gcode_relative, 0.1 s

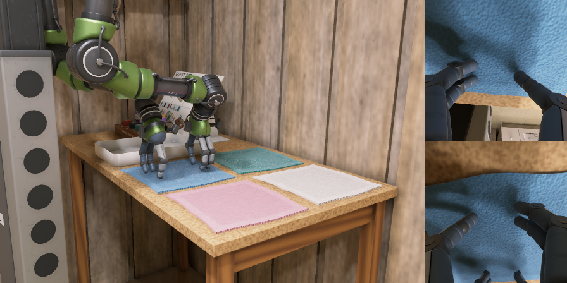R 337 -208 826, 0 -2 -100, -18 -98 2, 49, tips 0 -34 145, 12 32 146, -12 32 146. L 187 -181 825, 0 1 -100, -18 -98 -1, 49, tips 0 33 145, 12 -33 146, -12 -33 147. Base. Camera -479 -1083 1167, 69 69 -22, 71 -71 1

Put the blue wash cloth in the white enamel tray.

T1 G91 G1 X0.0 Y0.0 Z-1.0 A0.0 B0.0 C0.0 S48.4
T2 G91 G1 X0.1 Y0.0 Z-1.1 A0.0 B0.0 C0.0 S48.9
